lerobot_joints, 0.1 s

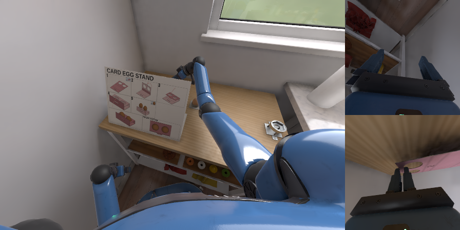R joints 8 58 53 39 -86 -55, 807 -179 877, 44 57 -70, -80 61 0, 11. L joints 9 -25 136 1 -96 -8, 324 249 635, 26 2 -97, 0 100 2, 94. Torso joints 452. Base. Camera 104 -17 1371, 61 -13 -78, -22 -98 0
{"right_j1.pos": 8.2, "right_j2.pos": 57.7, "right_j3.pos": 53.4, "right_j4.pos": 39.0, "right_j5.pos": -85.5, "right_j6.pos": -55.0, "right_grip.pos": 12, "left_j1.pos": 8.5, "left_j2.pos": -25.3, "left_j3.pos": 136.3, "left_j4.pos": 0.8, "left_j5.pos": -96.0, "left_j6.pos": -8.4, "left_grip.pos": 100, "t1.pos": 451.6, "forward.pos": 0.0, "left.pos": 0.0, "turn_left.pos": 0.0}

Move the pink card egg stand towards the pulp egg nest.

{"right_j1.pos": 8.3, "right_j2.pos": 57.8, "right_j3.pos": 53.2, "right_j4.pos": 39.1, "right_j5.pos": -85.7, "right_j6.pos": -55.0, "right_grip.pos": 10, "left_j1.pos": 8.5, "left_j2.pos": -25.3, "left_j3.pos": 136.3, "left_j4.pos": 0.8, "left_j5.pos": -96.0, "left_j6.pos": -8.4, "left_grip.pos": 100, "t1.pos": 451.6, "forward.pos": -0.1, "left.pos": 0.1, "turn_left.pos": 0.0}
